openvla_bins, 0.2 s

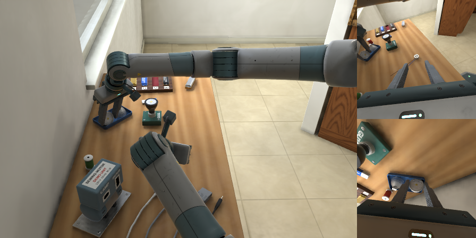R -254 -5 1206, -28 61 75, -67 43 -60, 49. L -6 87 974, 21 6 98, 96 17 -22, 58. Camera 1587, 1 -81 -58

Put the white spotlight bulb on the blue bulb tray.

128 128 128 128 128 128 127 128 128 128 128 128 128 116
